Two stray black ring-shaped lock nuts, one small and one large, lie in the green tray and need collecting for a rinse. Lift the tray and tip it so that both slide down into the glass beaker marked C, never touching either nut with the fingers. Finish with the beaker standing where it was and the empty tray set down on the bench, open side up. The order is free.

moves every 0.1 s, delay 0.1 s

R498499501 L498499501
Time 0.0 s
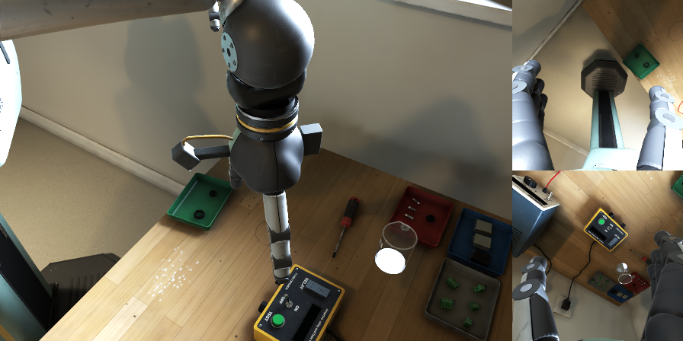C545 R505603329500600500479500598126t500425645i523574647m500574647r477574647e430533322 L478598470500600500522500402126t500576645i523426647m500426647r477426647e403526493

R498501501 L498502501
R498507501e503509502 L499508501e502510499
R499516501e503518503 L499516501e502518498
R499522500e503523501 L499523501e503523499
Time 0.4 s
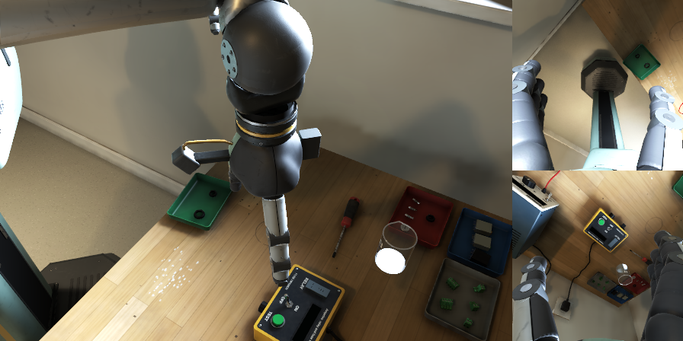C545 R505606329500600500479500598126t500425645i523574647m500574647r477574647e430535322 L478601470500600500522500402126t500576645i523426647m500426647r477426647e404527493

R499525500e502524499 L499526501e503524502
R498523501e502523500 L498524501e503523502
R498519502e502521502 L498519501e502521499
R498517501e502520503 L498517501e502520498
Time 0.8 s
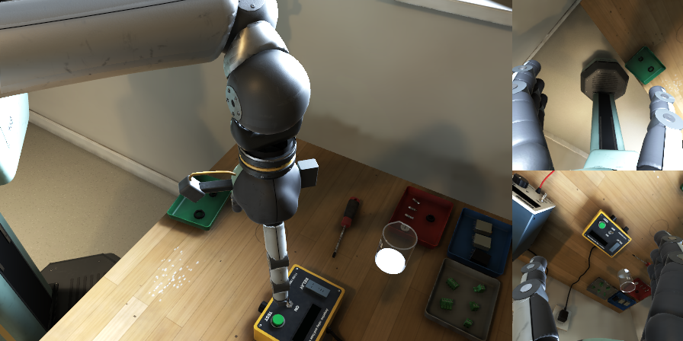C545 R505617329500600500479500598126t500425645i523574647m500574647r477574647e430544321 L478612470500600500522500402126t500576645i523426647m500426647r477426647e404537494

R498517501e502520503 L498518500e502520498
R499517501e503521503 L498519500e502521498
R499514501e503519506 L499514501e501519495
Re502512506 L499507501e500513494
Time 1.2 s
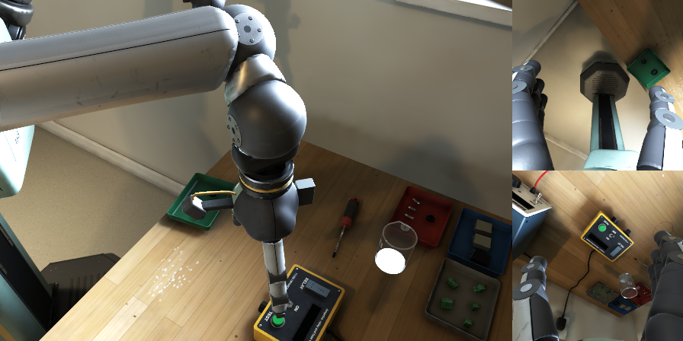C545 R505625329500600500479500598126t500425645i523574647m500574647r477574647e430553321 L478620470500600500522500402126t500576645i523426647m500426647r477426647e404545494

R498500501
hold
hold
hold
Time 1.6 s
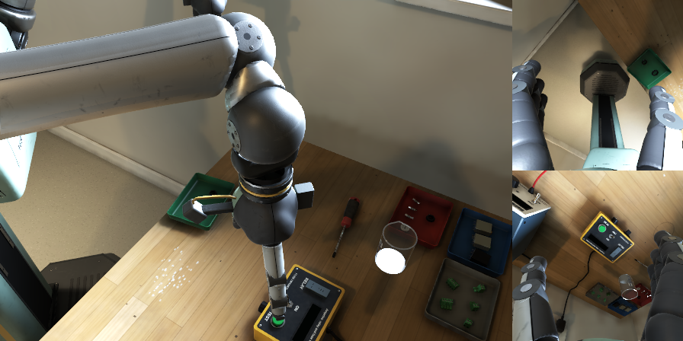C545 R505626329500600500479500598126t500425645i523574647m500574647r477574647e430556322 L478620470500600500522500402126t500576645i523426647m500426647r477426647e403548493

R494503511500498499500e497498500
R488506522500496499500e491494498
R482508533500493499500e489494496
R478510541500492499500e491497493
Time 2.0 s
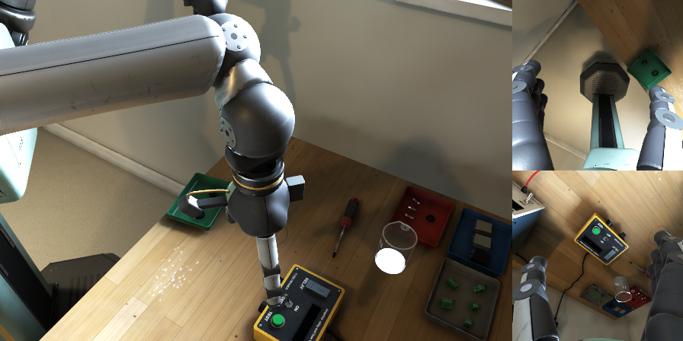C545 R502628335501600500475500597126t500425645i523574647m500574647r477574647e427554321 L478621470500600500522500402126t500576645i523426647m500426647r477426647e404548492

R477512544501491498500
R477513544501490498500
R477515545501489498500
R477515545501488498500
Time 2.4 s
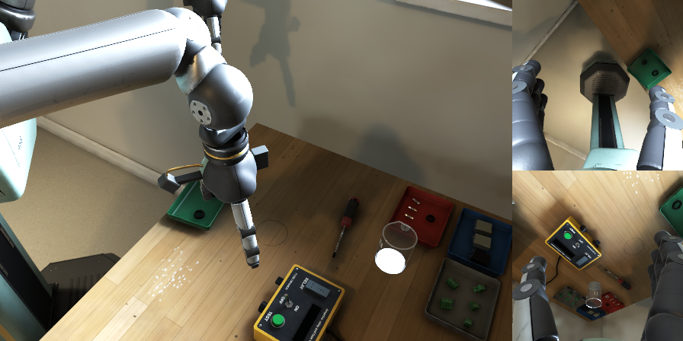C545 R493633354504600501461501592126t500425645i523574647m500574647r477574647e423554318 L478621470500600500522500402126t500576645i523426647m500426647r477426647e404548493

R477516544502487499500
R477517544502486499500e512509501
R477519544502485498500e517513501
R478520542503484498500e519513503
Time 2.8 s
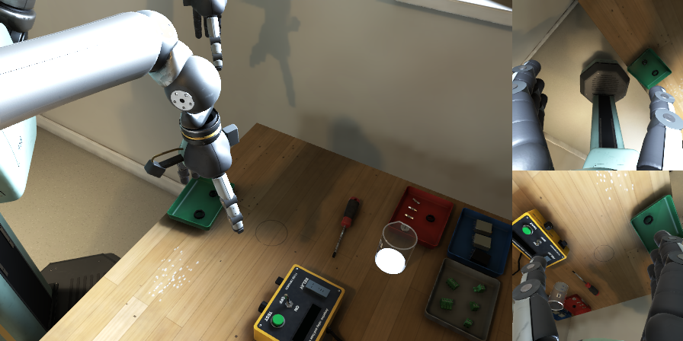C545 R483641374506600503444501583126t500425645i523574647m500574647r477574647e426555318 L478621470500600500522500402126t500576645i523426647m500426647r477426647e404548492

R478522541503483498500e522515504
R480523539503483498500e523516507
R481524536503482498500e520513510
R483525533503482498500e521515511
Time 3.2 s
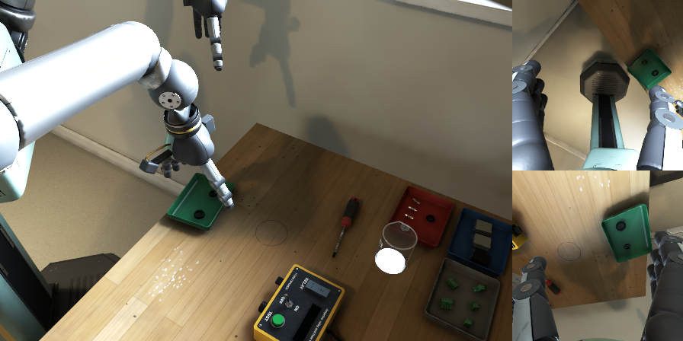C545 R475651392508599508425500566126t500425645i523574647m500574647r477574647e434561320 L478621470500600500522500402126t500576645i523426647m500426647r477426647e404548493

R483529530503482498500e524520511
R485534528503483499500e524519513
R489534521503488499500e520516514
R491533515502493500500e517515512
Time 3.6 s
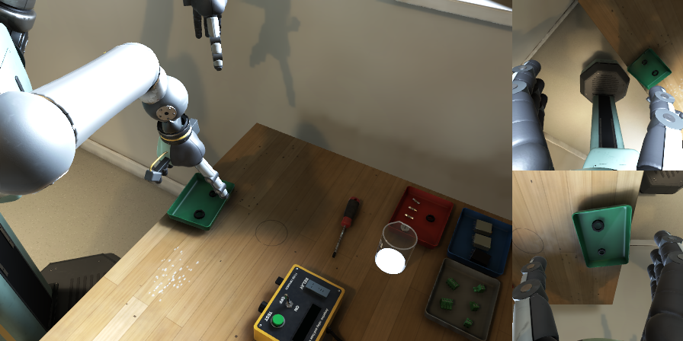C545 R469665404507599514410500544126t500425645i523574647m500574647r477574647e444568326 L478621470500600500522500402126t500576645i523426647m500426647r477426647e404548492

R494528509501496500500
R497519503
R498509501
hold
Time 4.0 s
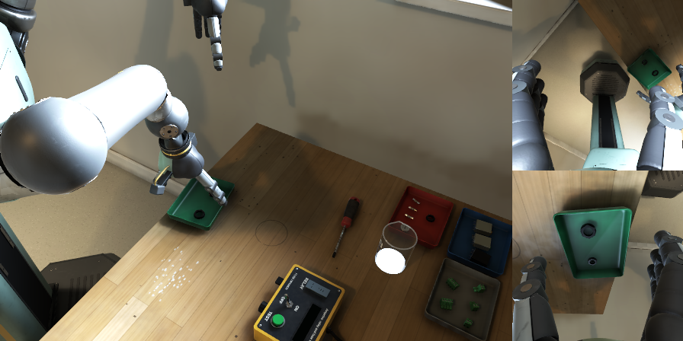C545 R467676408507599515408500540126t500425645i523574647m500574647r477574647e449573330 L478621470500600500522500402126t500576645i523426647m500426647r477426647e404548493

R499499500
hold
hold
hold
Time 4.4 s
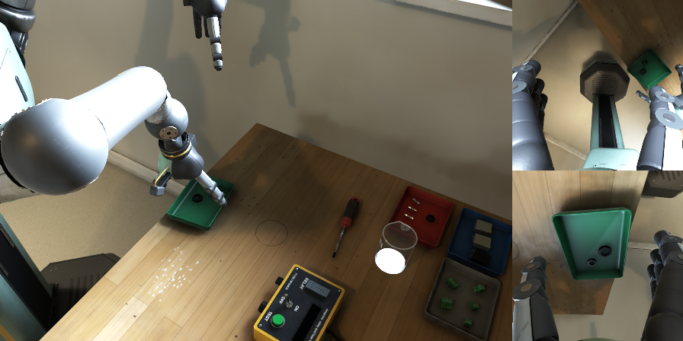C545 R467676408507599515408500540126t500425645i523574647m500574647r477574647e450573330 L478621470500600500522500402126t500576645i523426647m500426647r477426647e404548493

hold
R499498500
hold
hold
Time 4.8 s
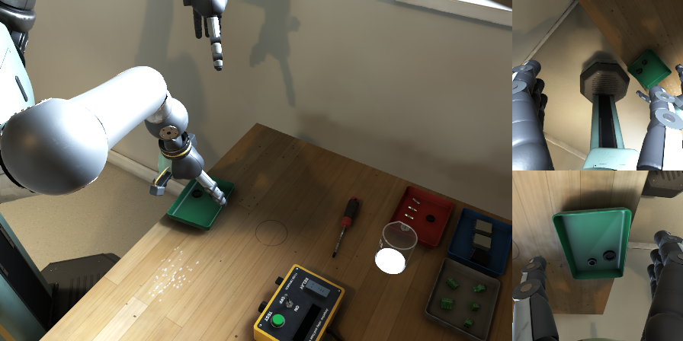C545 R467675408507599515408500540126t500425645i523574647m500574647r477574647e449573330 L478621470500600500522500402126t500576645i523426647m500426647r477426647e404548493

hold
R500508500
R501516499501501500500
R501520499
R500520499
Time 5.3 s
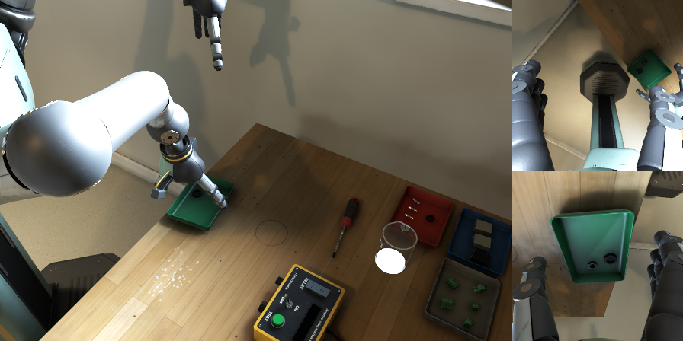C545 R467679407507598516409500540126t500425645i523574647m500574647r477574647e451575330 L478621470500600500522500402126t500576645i523426647m500426647r477426647e404548493

R499517500
R499513500
R499509501e506509502
R499507501e505509501
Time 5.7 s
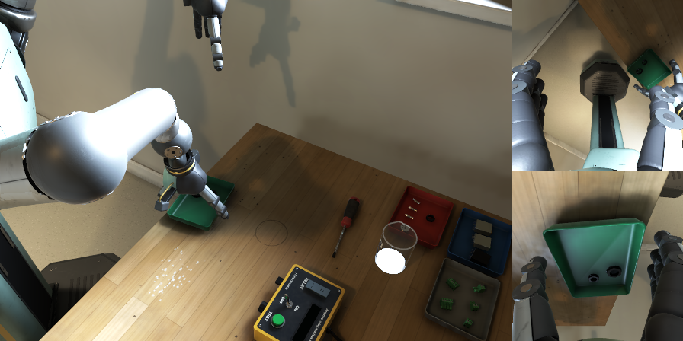C545 R468687407507598516409500541126t500425645i523574647m500574647r477574647e453579332 L478621470500600500522500402126t500576645i523426647m500426647r477426647e404548493

hold
hold
R499499500
hold
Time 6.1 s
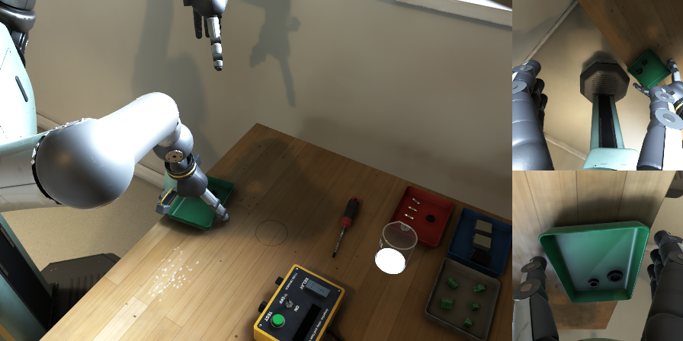C545 R468689407507598516409500541126t500425645i523574647m500574647r477574647e455581332 L478621470500600500522500402126t500576645i523426647m500426647r477426647e404548493

Rt500501500i500499500m500499500r500499500
Rt500505500i500495500m500495500r500495500
Rt500508500i500492500m500492500r500492500
Rt500510500i500490500m500490500r500490500
Rt500510500i500489500m500489500r500489500
Rt500508500i500489500m500489500r500489500
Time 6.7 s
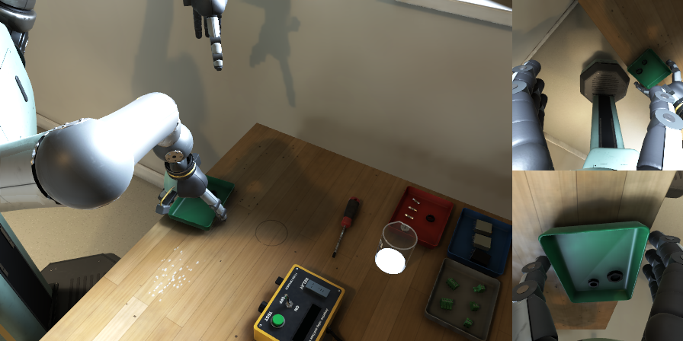C545 R468689407507598516409500541116t500432645i523566647m500566647r477566647e455581332 L478621470500600500522500402126t500576645i523426647m500426647r477426647e404548493

Rt500507499i500496499m500496499r500496499
Rt500496500i500501500m500501500r500501500
Rt500502501i500501500m500500501r500500501
Rt500507503i500496501m500496501r500495501
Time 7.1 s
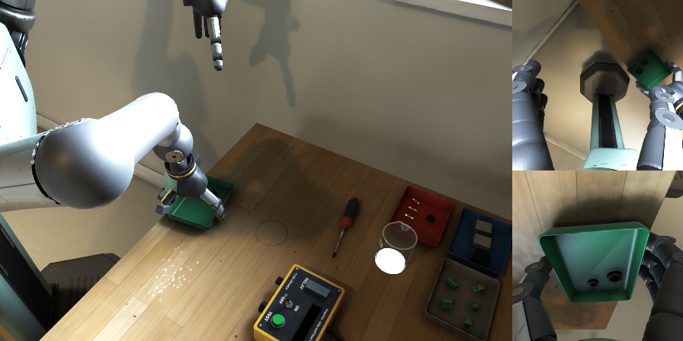C545 R468689407507598516409500541106t500436645i523559646m500560646r477560646e455581332 L478621470500600500522500402126t500576645i523426647m500426647r477426647e404548493

Rt500515502i500490501m500490501r500490501
hold
Rt500514501m500491500r500491500
hold
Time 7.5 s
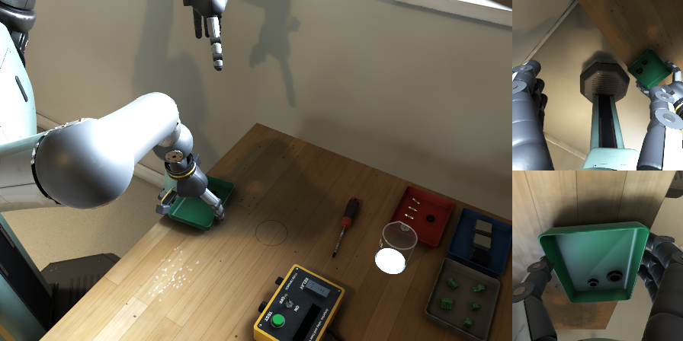C545 R468689407507598516409500541104t500436645i523558647m500558647r477558647e455581332 L478621470500600500522500402126t500576645i523426647m500426647r477426647e404548493

Rt500514502
R499498500m500492501
R499490500
R499481500
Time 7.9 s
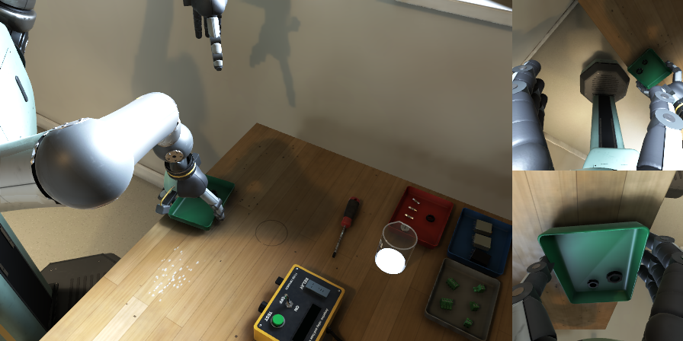C545 R468688407507598516409500541104t500436645i523557647m500558647r477558646e455581332 L478621470500600500522500402126t500576645i523426647m500426647r477426647e404548493

R499472499
R500466497498500499500
R505462489494499497500e486478499
R510462480490498496500e486478502
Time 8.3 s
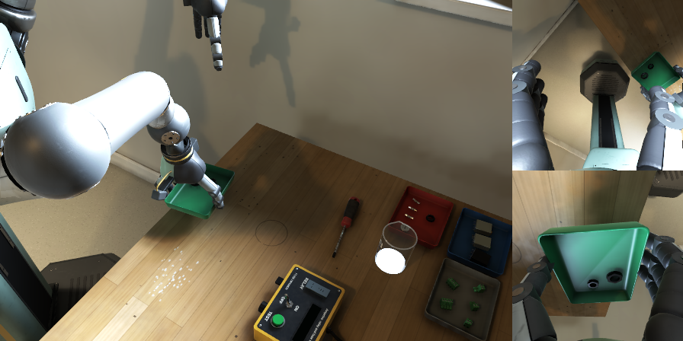C545 R468676406508599514409502540104t500436645i523557647m500558647r477558646e450574330 L478621470500600500522500402126t500576645i523426647m500426647r477426647e404548493

R517464473488497495500e488482502
R522468471487495494500e492488502
R525473474488493495500e495493503
R527477477490491496500e496495502
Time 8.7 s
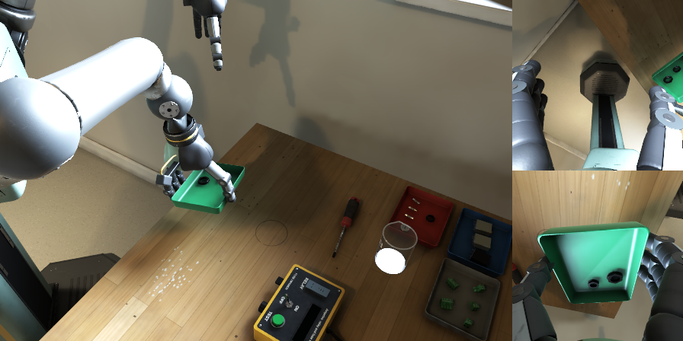C545 R476661394515599498407515533104t500436645i523557647m500558647r477558646e444567329 L478621470500600500522500402126t500576645i523426647m500426647r477426647e404548493

R529481479493490496500e497496501
R532482481494489496500e497495500
R536484482494487496500e498497501
R540485482495485496500e500499501
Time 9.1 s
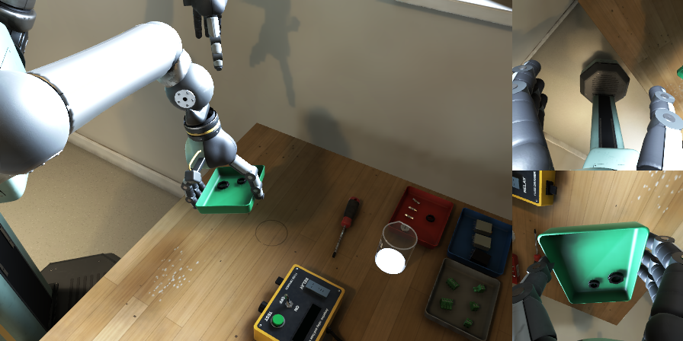C545 R490653385521597490404522516104t500436645i523557647m500558647r477558646e442564329 L478621470500600500522500402126t500576645i523426647m500426647r477426647e404548493

R544487482496484496500e501501501
R546488483496484495500e503503501
R547490484496483494500e505505502
R547492485496483494500e507507502
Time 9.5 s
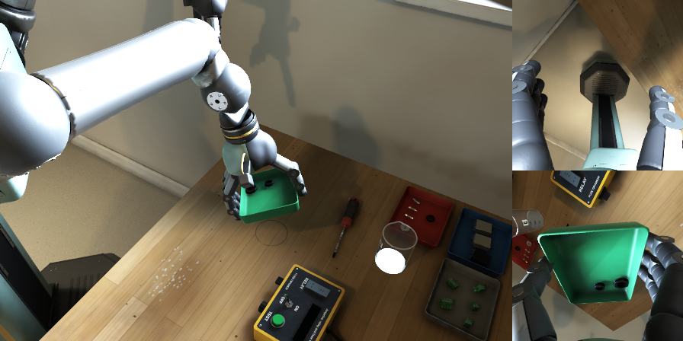C545 R510648377529595490404528491104t500436645i523557647m500558647r477558646e442565329 L478621470500600500522500402126t500576645i523426647m500426647r477426647e404548493

R548493486496483494500e509510503
R548494487496483493500e511512503
R548495488496484492500e511513502
R549496489497484491500e512515503
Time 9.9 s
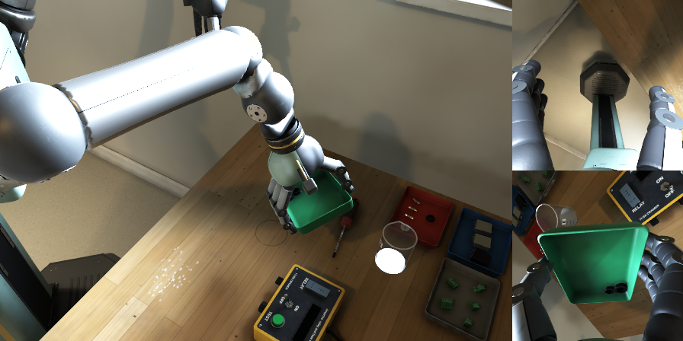C545 R531645370539592493413535466104t500436645i523557647m500558647r477558646e446568329 L478621470500600500522500402126t500576645i523426647m500426647r477426647e403548493

R549496492497484490500e512516503
R549495493497485489500e512516503
R547495495497486487500e512516503
R545495497497487486500e511517502
